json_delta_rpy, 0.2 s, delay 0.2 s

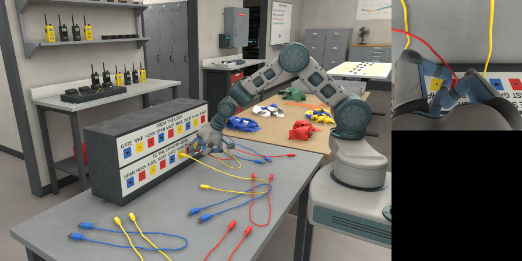R 663 -38 70, 53 0 -85, 60 70 37, 34, tips 0 -25 127, -23 0 99, 0 28 157, -28 0 157. Base. Camera -8 963 571, 54 -78 -31, -83 -56 -2

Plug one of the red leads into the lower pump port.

{"arm": {"position": {"x": -0.4, "y": 0.0, "z": 2.5}}}
